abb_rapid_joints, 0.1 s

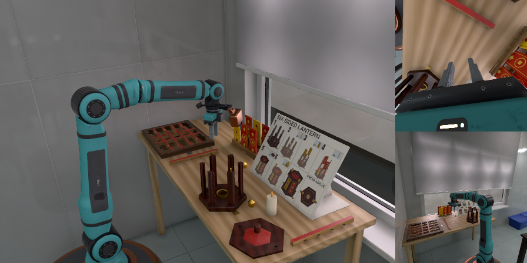R joints -1 2 100 1 79 62, 671 15 164, 0 1 -100, 87 48 0, 33. Base. Camera -173 -1218 833, 48 78 -40, 84 -54 -6
MoveAbsJ [-1.1,1.6,99.7,0.8,78.8,61.9], vmax, fine, tool0;
g_MoveTo 33.0;
Set_base [0.0,0.0,0.0];

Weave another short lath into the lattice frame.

MoveAbsJ [5.5,1.2,98.7,0.2,80.4,49.7], vmax, fine, tool0;
Set_base [-0.1,-0.2,0.0];
